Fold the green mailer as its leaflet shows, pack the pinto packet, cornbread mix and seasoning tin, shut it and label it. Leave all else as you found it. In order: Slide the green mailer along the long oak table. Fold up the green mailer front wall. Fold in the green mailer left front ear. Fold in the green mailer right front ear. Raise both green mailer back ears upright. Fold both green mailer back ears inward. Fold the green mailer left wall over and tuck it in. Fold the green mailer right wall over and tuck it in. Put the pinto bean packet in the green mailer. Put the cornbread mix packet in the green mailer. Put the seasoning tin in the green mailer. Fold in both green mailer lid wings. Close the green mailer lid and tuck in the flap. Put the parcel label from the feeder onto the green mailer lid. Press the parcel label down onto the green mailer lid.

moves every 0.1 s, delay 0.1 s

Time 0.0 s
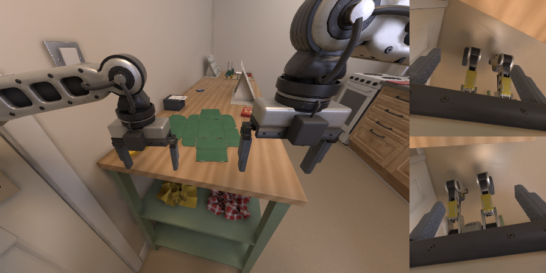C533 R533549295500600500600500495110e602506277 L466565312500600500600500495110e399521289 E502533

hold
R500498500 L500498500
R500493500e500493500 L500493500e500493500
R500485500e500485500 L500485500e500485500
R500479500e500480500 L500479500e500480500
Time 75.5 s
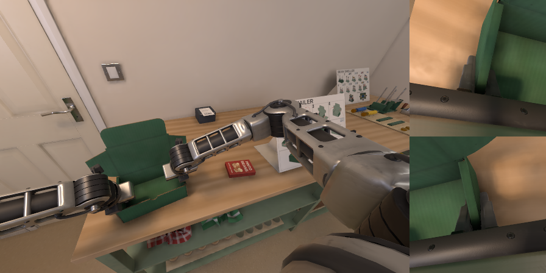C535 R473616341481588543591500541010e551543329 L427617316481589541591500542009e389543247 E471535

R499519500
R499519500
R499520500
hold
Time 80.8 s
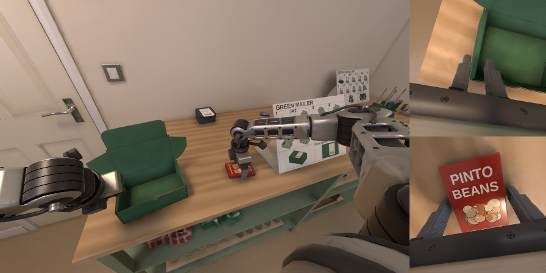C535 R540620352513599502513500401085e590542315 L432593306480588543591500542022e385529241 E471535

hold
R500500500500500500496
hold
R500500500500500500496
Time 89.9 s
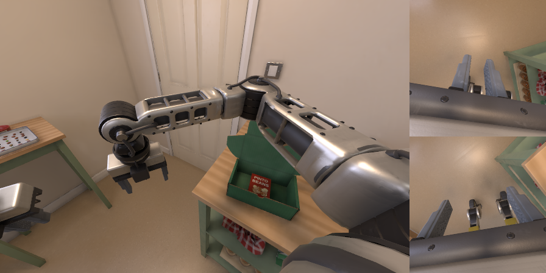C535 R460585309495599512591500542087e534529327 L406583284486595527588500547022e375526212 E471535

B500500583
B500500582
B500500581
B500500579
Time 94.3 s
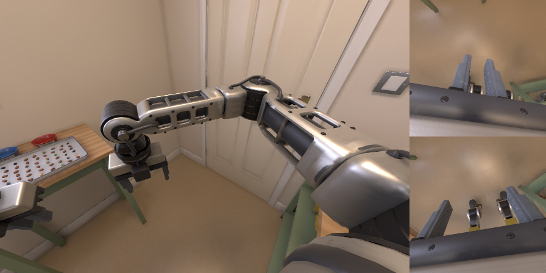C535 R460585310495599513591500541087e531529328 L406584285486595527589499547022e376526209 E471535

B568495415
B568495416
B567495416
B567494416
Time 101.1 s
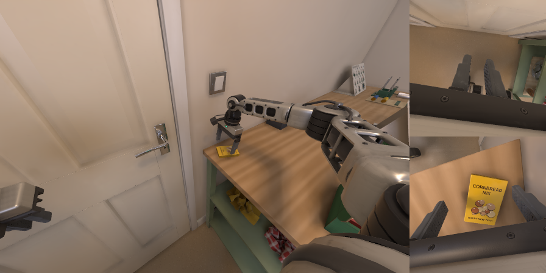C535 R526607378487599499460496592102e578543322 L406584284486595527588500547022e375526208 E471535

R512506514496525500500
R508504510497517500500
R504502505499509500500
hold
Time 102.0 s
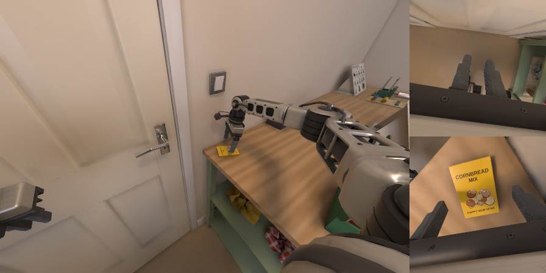C535 R530609383486599498487500599102e576544323 L406584284486595527588500547022e375526208 E471535

R498515498e497501502
R498518499e497507500
R498519498500499500500
R498518499
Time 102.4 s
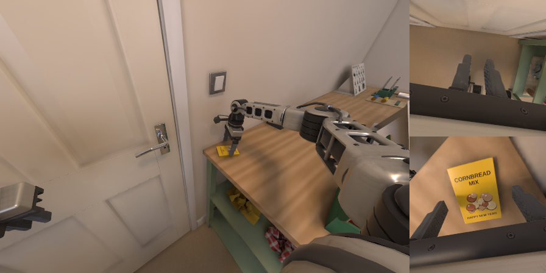C535 R530615382486599498487500599102e574546323 L406584284486595527588500547022e375526208 E471535

R499515500
R499508500
hold
R500500500
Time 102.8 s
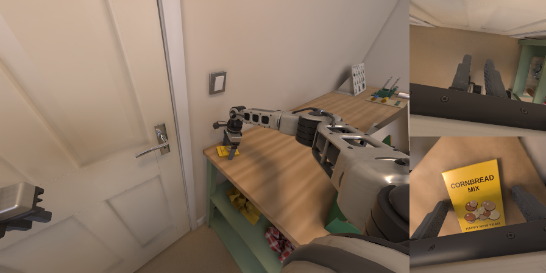C535 R529620382486599498486500599102e573548323 L406584284486595527588500547022e375526208 E471535

R500500500500500500496
hold
R500500500500500500496
R500500500500500500496
R500500500500500500496
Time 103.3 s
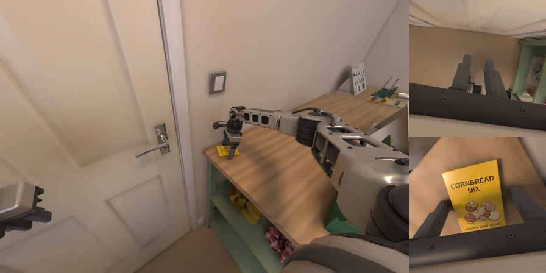C535 R529620382486599498486500599094e573548323 L406584284486595527588500547022e375526208 E471535

R500500500500500500496
R500500500500500500496
R500500500500500500496
R500500500500500500496
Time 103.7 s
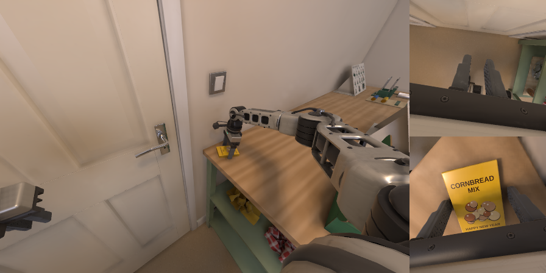C535 R529620382486599498486500599086e573548323 L406584284486595527588500547022e375526208 E471535

R500500500500500500496
R500500500500500500496
R500500500500500500496
R500500500500500500496
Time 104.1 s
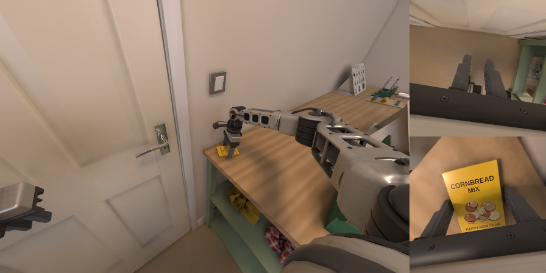C535 R529620382487599498486500599078e573548323 L406584284486595527588500547022e375526208 E471535

R500500500500500500496
R500500500500500500496
R500500500500500500496
R500500500500500500496
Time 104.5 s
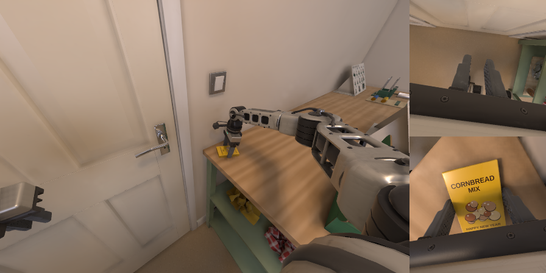C535 R529620382487599498486500599072e573548323 L406584284486595527588500547022e375526208 E471535

R500500500500500500496
hold
R500500500500500500496
R500500500500500500505
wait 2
R500488500
R500476499500498500500
R498473497502490500500
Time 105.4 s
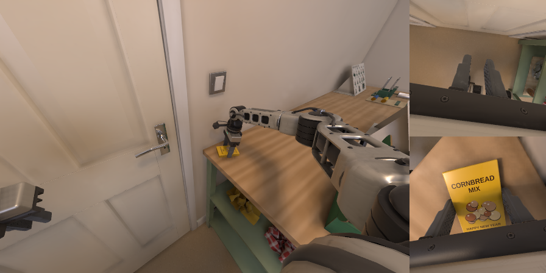C535 R529617382486599498486500599071e574546323 L406584284486595527588500547022e375526208 E471535

R497478494504480501500
R495485491506472501500
R494490490506468500500
R493493489506467500500
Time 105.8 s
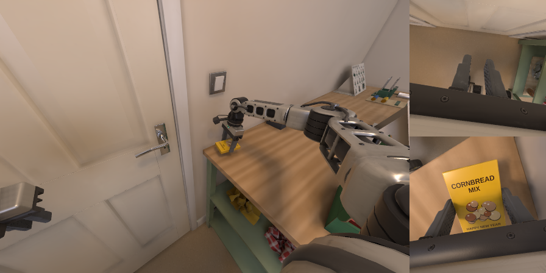C535 R527608379486599501454493589071e579543322 L406584284486595527588500547022e375526208 E471535

R494494489507466500500
R494494489507466499500
R494494489506467499500
R494494489506466499500
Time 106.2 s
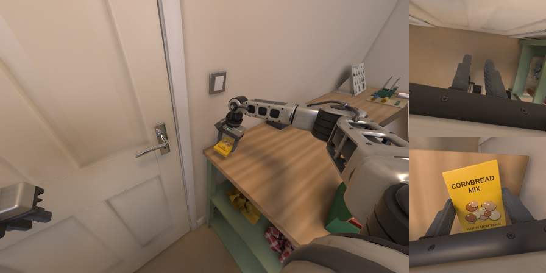C535 R524605374486599503416487553071e582542320 L406584284486595527588500547022e375526208 E471535

R494494489507466499500
R494493490507467499500
R494493490507466498500
R493494489507466498500e503495499
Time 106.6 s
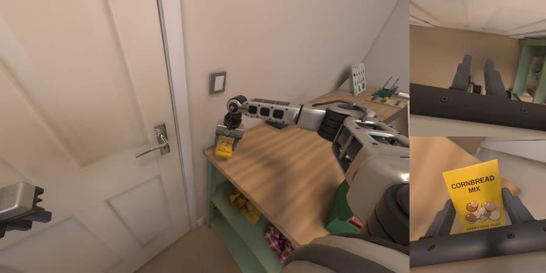C535 R522603370486599507401486503071e585542319 L406584284486595527588500547022e375526208 E471535

R493494489506467498500e503494499
R494493489506467497500
R494493489507466497500
R494494489507466497500
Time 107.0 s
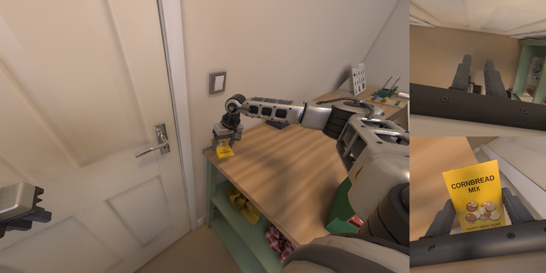C535 R519599364486598510416493446071e586539318 L406583284486595527588500547022e375526208 E471535

R494494489507466497500
R494494490507466496500
R494493490507467496500
R494493489506467496500
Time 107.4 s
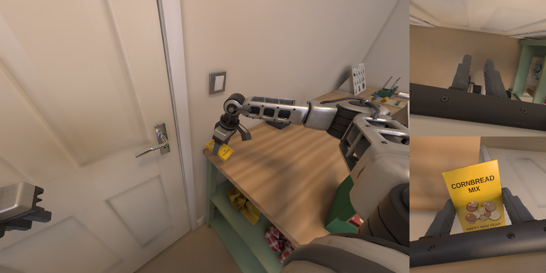C535 R516597359486598513454505411071e587539318 L406583284486595527588500547022e375526208 E471535

R494493489506467495500
R494494489507466495500
R493494489507466495500e501494500
R494493489507467495500
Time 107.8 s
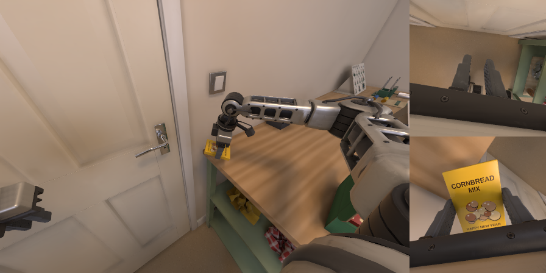C535 R514594355486598515498515401071e587537318 L406583284486595527588500547022e375526208 E471535

R494493489507467495500
R494494490506467494500
R494494490506467494500
R493494489507467494500
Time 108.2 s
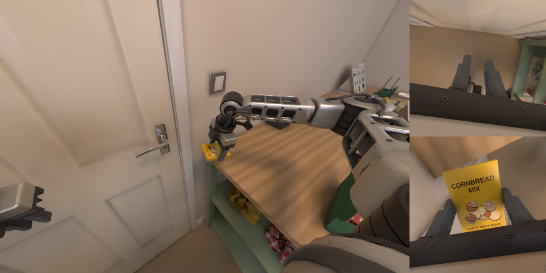C535 R510591350485597518554523419071e587536318 L406584284486595527588500547022e375526208 E471535

R494493489507467493500
R494493489507467493500
R494494489507467493500
R494494489507467493500e498494502
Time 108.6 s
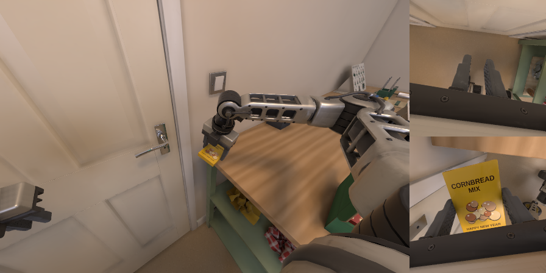C535 R508589346486597521585523453071e586536318 L406584284486595527588500547022e375526208 E471535

R494494489507467492500
R494494489507467492500
R494493490507467492500
R494493490507468492500
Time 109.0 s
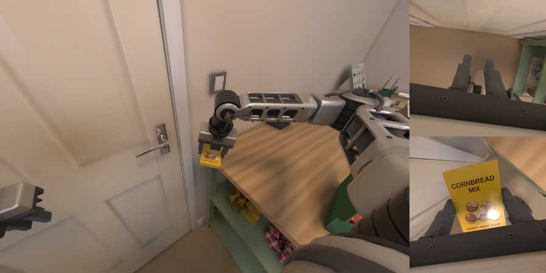C535 R505586340485596525599513509071e585533319 L406584284486595527588500547022e375526208 E471535

R494494490506470492500
R495496492505476493500
R497497494503484495500
R498498497502492498500
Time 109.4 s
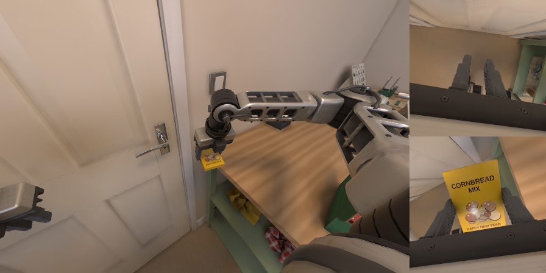C535 R503584337486595527589501545071e583532320 L406584284486595527588500547022e375526208 E471535

hold
R500500500500500500500
hold
hold
B497500503
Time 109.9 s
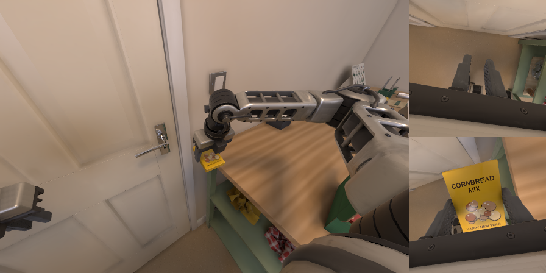C535 R503583336486595527588500547071e583532321 L406584284486595527588500547022e375526208 E471535

B492500508
B487500515
B482500521
R500499500500499500500 L500500499 B477499526
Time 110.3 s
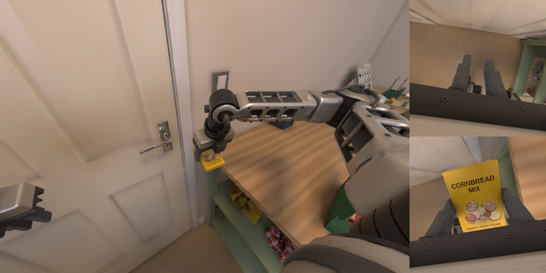C535 R503584336486595527588500547071e583532320 L406584284486595527588500547022e375526208 E471535

B472499531
R500499499 B467499537
B462499543
B458498548
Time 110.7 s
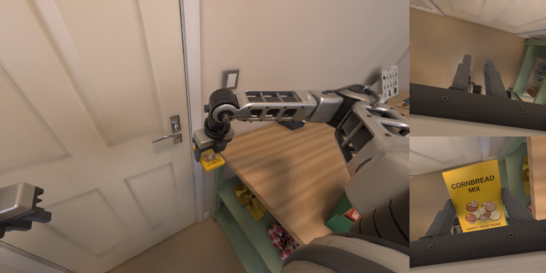C535 R502583336485595527588500548071e583532320 L406584284486595527588500547022e375526208 E471536

L500499499 B454498552
R500500500 B450497557
B446497561
L500500499 B443496565
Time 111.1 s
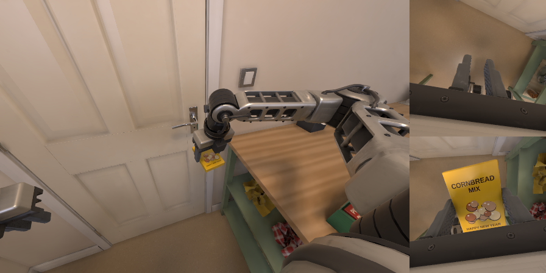C535 R502584336485595527588500548071e584532321 L406584284486595527588500547022e374526214 E471535

B440496568
B437496571
B434496574
B432495577
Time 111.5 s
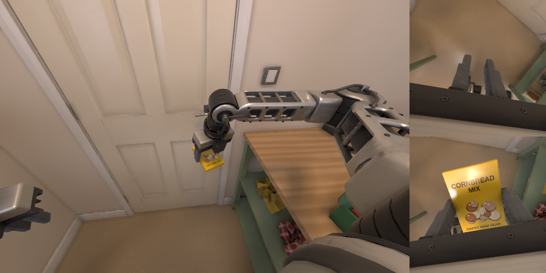C535 R502584336486595527588500548071e584532322 L406584284486595527588500547022e373526215 E471535

B431495579
B430495581
B429494582
B427494582
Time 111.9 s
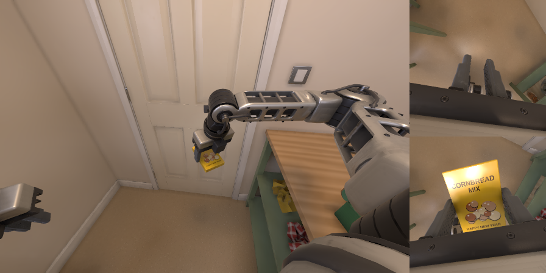C535 R502584336486595527588500548071e583532321 L406584284486595527588499547022e376526208 E471535

B427494582
B428495582
B428495582
B429495581
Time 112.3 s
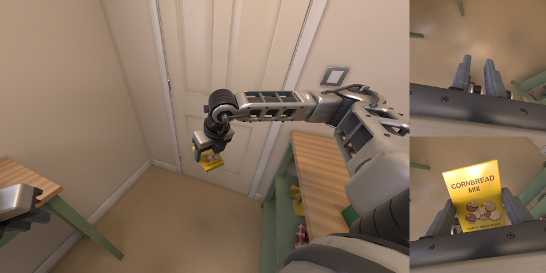C535 R502584336486595527588500548071e584532322 L406584284486595527588499547022e373526215 E471535

B430494580
B432495578
B434495576
B436496573
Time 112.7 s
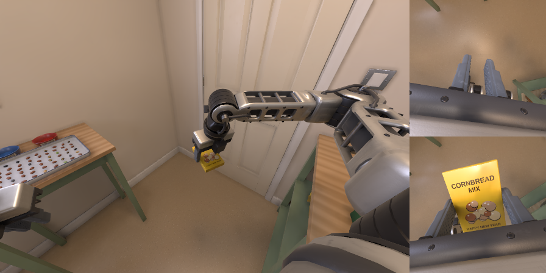C535 R502583337486595527588500548071e583532321 L406584284486595527588499547022e375526208 E471535

B438496570
B441497566
B445497562
B449497558
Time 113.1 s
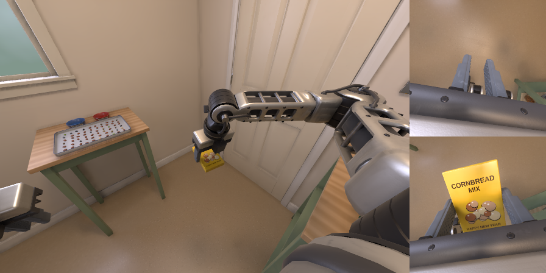C535 R502583337485595527588500548071e582533321 L406584284486595527588499547022e375526208 E471535

B452497554
B456498550
B461499545
L500500501 B466499540
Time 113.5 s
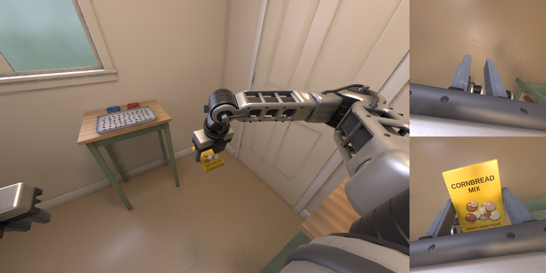C535 R502583337485595527588500548071e583533321 L406584284486595527588500547022e374526212 E471535

B470499534
B475499528
R501500500 L500500501 B480499523
B485500517
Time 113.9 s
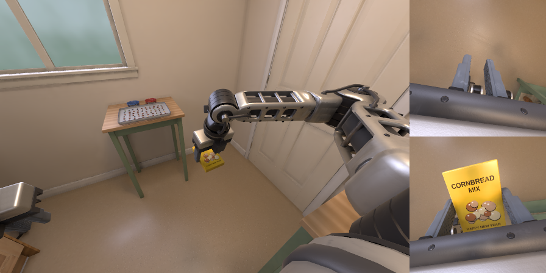C535 R502583337485595527588500548071e582533321 L406584284486595527588500547022e375526208 E471535

R501500501 B490500511
B495500505
B496500501
B492500499
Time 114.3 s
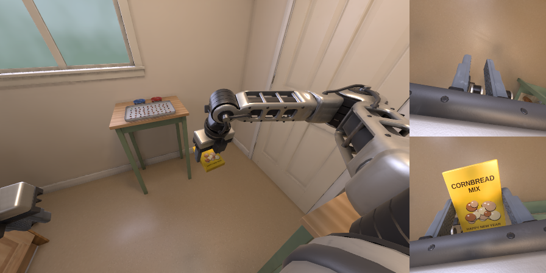C535 R503584336485595527588500548071e583532320 L406584284486595527588500547022e375526208 E471535

L501500500 B484500499
B475500499
B468500498
B461500498
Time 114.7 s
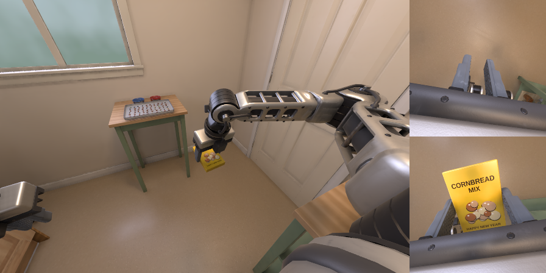C535 R503583336485595527588500548071e583532320 L406584284486595527588500547022e375526208 E471536

B455500497
B449501497
B444501497
B440500496
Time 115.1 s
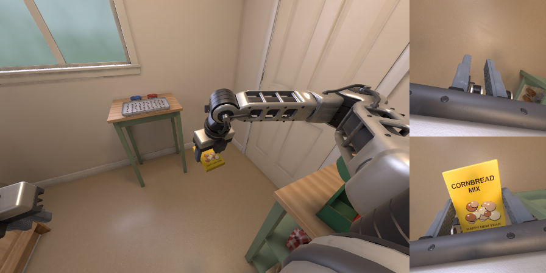C535 R503583336485595527588500548071e581532323 L406584284486595527588500547022e374526211 E471536

B436500496
B433500496
B432500496
B431500495
